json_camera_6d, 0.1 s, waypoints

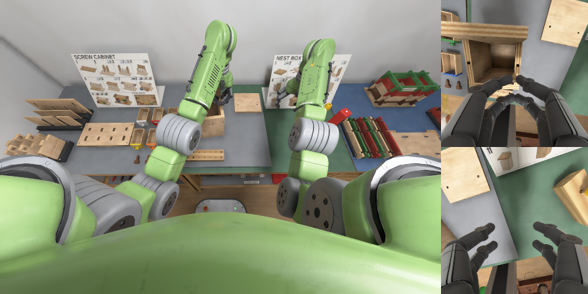R 326 -207 720, -1 42 91, 97 23 -10, 64, tips 18 -40 146, 18 40 146, -18 40 146, -18 -39 146. L 0 -212 663, 0 42 91, 99 -15 7, 3, tips 19 9 147, 18 -10 147, -18 -5 146, -18 7 146. Base. Head 0 65. Camera 780, 0 -42 -91
{"right": {"position": [0.326, -0.207, 0.720], "rotation": [0.248, -0.878, 0.409, 0.969, 0.227, -0.099], "gripper": 0.064, "thumb": [0.018, -0.040, 0.146], "index": [0.018, 0.040, 0.146], "middle": [-0.018, 0.040, 0.146], "ring": [-0.018, -0.039, 0.146]}, "left": {"position": [0.000, -0.212, 0.663], "rotation": [-0.169, -0.894, 0.414, 0.986, -0.153, 0.073], "gripper": 0.003, "thumb": [0.019, 0.009, 0.147], "index": [0.018, -0.010, 0.147], "middle": [-0.018, -0.005, 0.146], "ring": [-0.018, 0.007, 0.146]}, "base": [0.000, 0.000, 0.000], "head": [-0.001, 1.136]}

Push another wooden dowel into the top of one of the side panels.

{"right": {"position": [0.326, -0.207, 0.720], "rotation": [0.260, -0.875, 0.408, 0.966, 0.240, -0.100], "gripper": 0.064, "thumb": [0.019, -0.041, 0.147], "index": [0.018, 0.040, 0.146], "middle": [-0.018, 0.041, 0.146], "ring": [-0.018, -0.040, 0.146]}, "left": {"position": [0.007, -0.212, 0.683], "rotation": [-0.152, -0.900, 0.410, 0.988, -0.141, 0.058], "gripper": 0.000, "thumb": [0.019, 0.002, 0.144], "index": [0.018, -0.001, 0.142], "middle": [-0.018, 0.005, 0.142], "ring": [-0.018, -0.001, 0.142]}, "base": [0.000, 0.000, 0.000], "head": [0.007, 1.132]}
